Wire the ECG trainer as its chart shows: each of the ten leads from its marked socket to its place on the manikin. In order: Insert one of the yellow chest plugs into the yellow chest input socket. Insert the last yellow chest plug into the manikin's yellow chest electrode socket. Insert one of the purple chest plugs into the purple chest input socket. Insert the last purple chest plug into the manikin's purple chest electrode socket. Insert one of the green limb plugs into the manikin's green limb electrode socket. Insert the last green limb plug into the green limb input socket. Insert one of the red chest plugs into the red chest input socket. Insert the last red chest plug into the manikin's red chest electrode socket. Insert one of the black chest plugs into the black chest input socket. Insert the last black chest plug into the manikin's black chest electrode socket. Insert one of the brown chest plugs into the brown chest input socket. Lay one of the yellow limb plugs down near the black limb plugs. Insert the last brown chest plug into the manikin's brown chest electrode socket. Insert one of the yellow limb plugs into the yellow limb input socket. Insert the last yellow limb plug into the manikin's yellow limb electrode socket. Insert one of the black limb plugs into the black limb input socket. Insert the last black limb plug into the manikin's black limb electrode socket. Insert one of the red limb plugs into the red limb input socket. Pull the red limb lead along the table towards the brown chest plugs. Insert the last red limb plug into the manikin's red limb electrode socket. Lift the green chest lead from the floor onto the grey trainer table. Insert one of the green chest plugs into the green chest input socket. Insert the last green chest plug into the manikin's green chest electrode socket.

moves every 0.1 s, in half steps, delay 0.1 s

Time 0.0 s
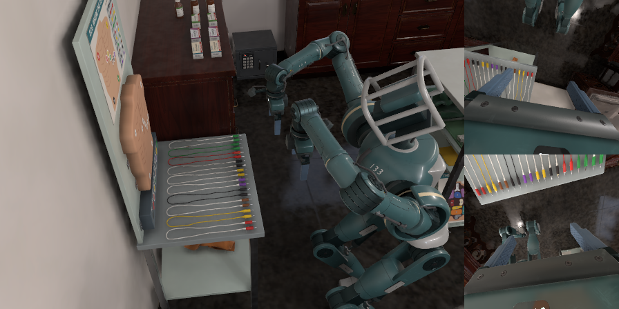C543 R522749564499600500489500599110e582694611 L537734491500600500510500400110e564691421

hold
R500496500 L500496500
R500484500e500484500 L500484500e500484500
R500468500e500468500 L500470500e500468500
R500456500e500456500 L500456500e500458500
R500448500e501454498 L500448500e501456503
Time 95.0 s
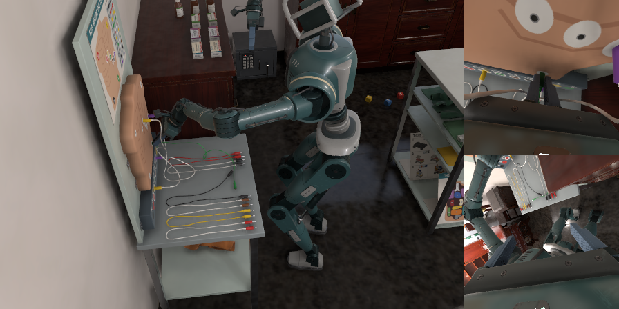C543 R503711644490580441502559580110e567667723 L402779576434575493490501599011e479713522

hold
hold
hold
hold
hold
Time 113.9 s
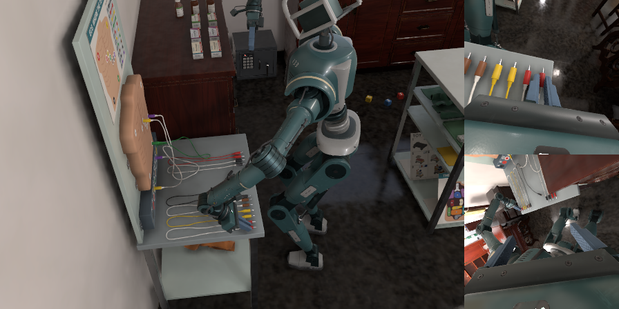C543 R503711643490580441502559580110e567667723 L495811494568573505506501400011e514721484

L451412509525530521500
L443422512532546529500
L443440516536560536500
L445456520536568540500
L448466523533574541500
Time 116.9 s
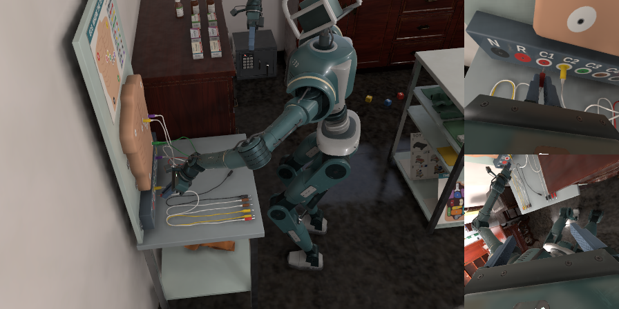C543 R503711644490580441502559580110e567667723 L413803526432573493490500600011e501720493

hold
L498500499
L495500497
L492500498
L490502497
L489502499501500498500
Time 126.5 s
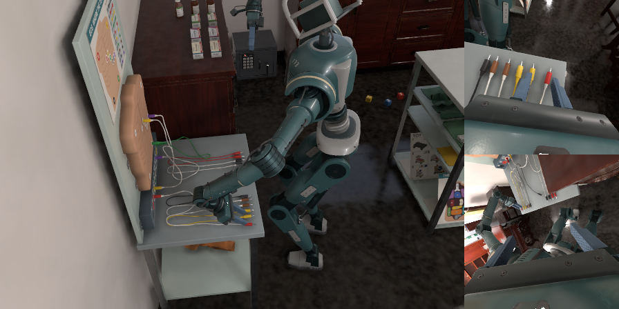C543 R503711644490580441502559580110e567667723 L492811502569572509510503401040e510723486

hold
hold
L500500500
L501500498500502500479
L507502495500510500500
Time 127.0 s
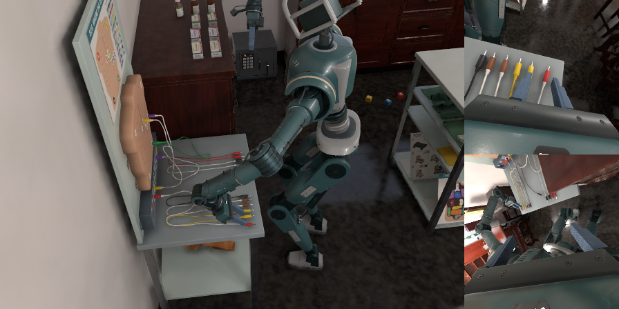C543 R503711644490580441502559580110e567667723 L492811501569572506510500400040e510723487

L512504490502516501500
L514504489502518501500
L512504490500516500500
L507506495500510500500
L506508496500506500500
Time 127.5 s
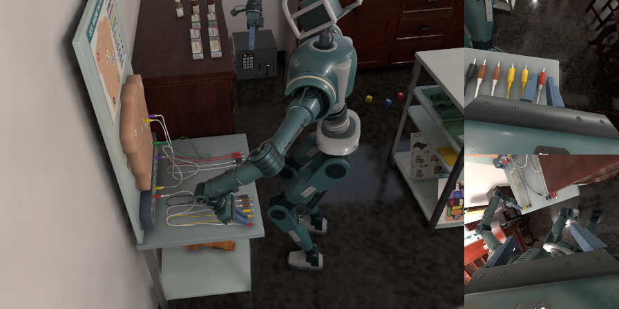C543 R503711644490580441502559580110e567667723 L494812499569572498497500400019e511723486

L508512497
L510518498
L507518499
L502516501
hold
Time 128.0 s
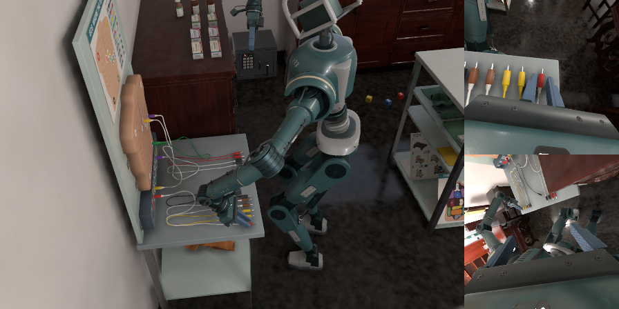C543 R503711644490580441502559580110e567667723 L496816499569572497495500400019e510724487

L500504500
hold
hold
L500502500500502500481
hold
hold
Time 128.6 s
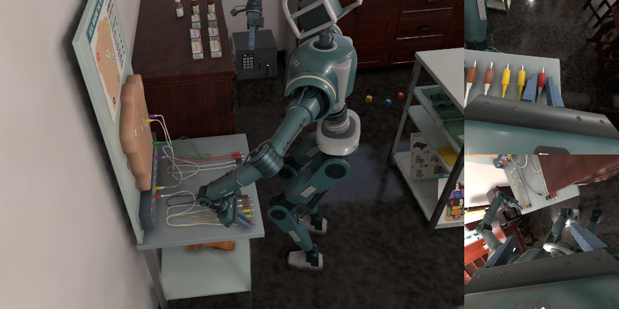C543 R503711644490580441502559580110e567667723 L496817499569572496494500400012e510724487

hold
L500490500
L498470499500498500500
L494438504504502504500
L490406511512510508500
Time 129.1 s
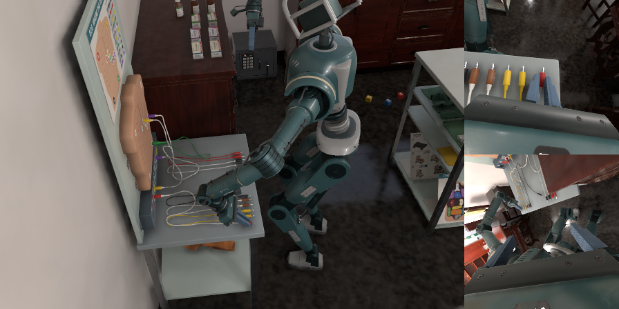C543 R503711644490580441502559580110e567667723 L495810499568573497494501400011e514722484

L487386518520524514500
L483380525530538521500
L480386532536552527500
L478398536536560531500e553496484
L474410539535568533500e541504489
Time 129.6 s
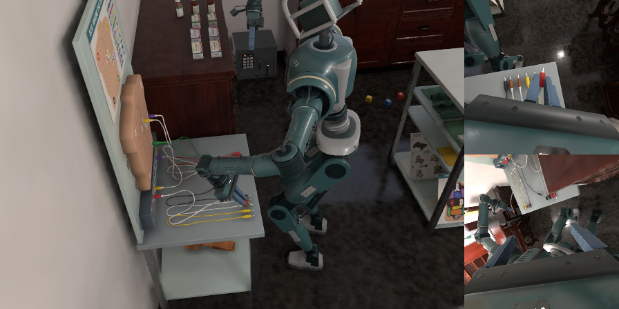C543 R503711644490580441502559580110e567667723 L491784505553585496462519409011e530716477

L471420541532574534500e530504495
L466426546528578534500e517502497
L463432548524582537500e507500499
L460438549518586536500e499498502
L458442548511584537500e492496503
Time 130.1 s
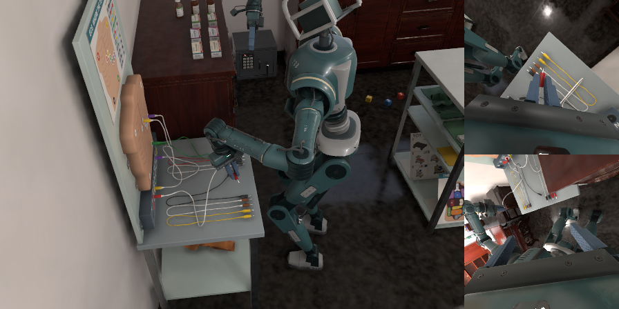C543 R503711644490580441502559580110e567668723 L482762517516599495405513470011e534717476

L455448549505584536500
L453450550497584537500
L450452551491584536500
L446454551485582535500
L441456551480582535500
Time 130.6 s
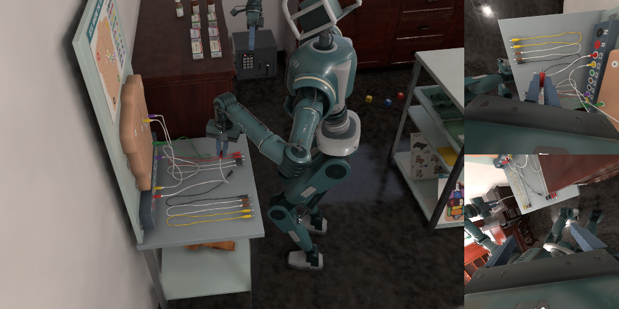C543 R503711644490580441502559580110e567667723 L471750529482598494409486538011e527714478

L437456551473580536500
Re499500502 L430458550468578538500e461474516
L421458550462574537500e454472522
L410460547460566536500e452472525
L397470541460558531500e448482528
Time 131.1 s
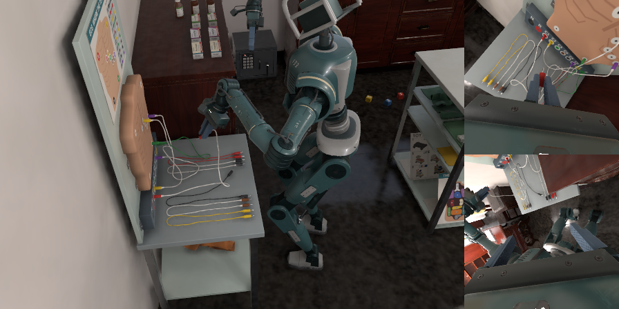C543 R503711644490580441502559580110e567667723 L452739543448585493463485592011e516708483

L384476527469542527500e447482534
L374486516480524517500
L376492503491510509500
L393500496
L419502493501500503500
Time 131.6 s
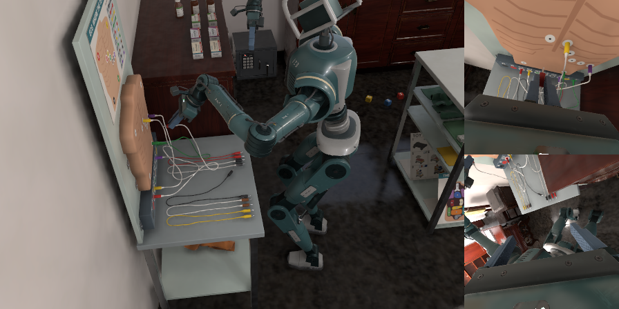C543 R503711644490580441502559580110e567667723 L421734548433574493491500600011e502704493

L446502491
L470502492
hold
hold
L501500498
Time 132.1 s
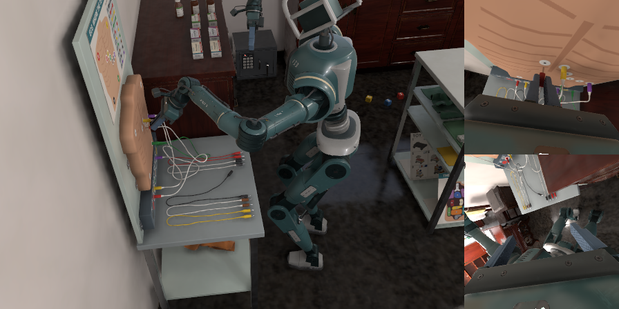C543 R503711644490580441502559580110e567667723 L411735548432573494491500600011e499704495

hold
hold
L498500499
L494500499
L490502502
